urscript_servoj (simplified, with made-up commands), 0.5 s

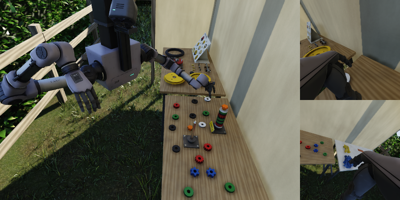R joints 50 98 125 -76 96 -145, 288 -345 1393, 0 0 -100, 100 0 0, 96, tips 15 -12 123, 26 105 124, 5 106 125, -16 106 122, -40 102 103. L joints -16 57 91 15 -71 126, 385 693 940, 37 6 -93, 25 -97 4, 51, tips 15 -1 125, 25 -91 126, 5 -43 75, -11 -40 66, -27 -38 60. Torso joints 541. Base. Camera 892 -581 1867, -56 56 -62, 71 71 0
right: servoj([0.8758, 1.7065, 2.1876, -1.3281, 1.6809, -2.5273])
right: rq_move(0)
right: set_thumb([0.015, -0.012, 0.123])
right: set_index([0.026, 0.105, 0.124])
right: set_middle([0.005, 0.106, 0.125])
right: set_ring([-0.016, 0.106, 0.122])
right: set_little([-0.040, 0.102, 0.103])
left: servoj([-0.2732, 0.9937, 1.5945, 0.2559, -1.2354, 2.2021])
left: rq_move(120)
left: set_thumb([0.015, -0.001, 0.125])
left: set_index([0.025, -0.091, 0.126])
left: set_middle([0.005, -0.043, 0.075])
left: set_ring([-0.011, -0.040, 0.066])
left: set_little([-0.027, -0.038, 0.060])
set_torso([0.541])
set_base([0.000, 0.000, 0.0000])

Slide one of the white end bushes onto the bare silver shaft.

left: servoj([-0.1757, 0.8349, 1.3192, 0.1043, -1.2181, 2.4123])
left: set_thumb([0.015, -0.001, 0.124])
left: set_middle([0.005, -0.043, 0.074])
left: set_little([-0.027, -0.037, 0.059])
set_base([0.000, 0.000, 0.0001])
